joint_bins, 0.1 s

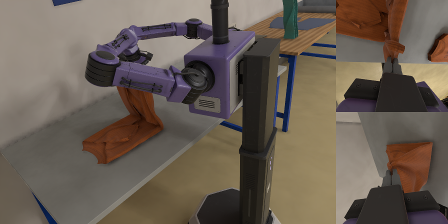R joints 98 25 90 79 -46 -69 80, 591 38 1091, 13 63 -76, -15 -75 -64, 6. L joints 127 47 71 120 -29 -89 81, 391 89 1094, -6 -25 -97, -19 -95 25, 6. Torso joints 764. Base. Camera -332 952 1557, 50 -70 -50, -85 -52 -13

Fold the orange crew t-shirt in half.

129 134 126 133 127 130 130 16 127 122 129 124 129 129 126 16 128 128 128 131
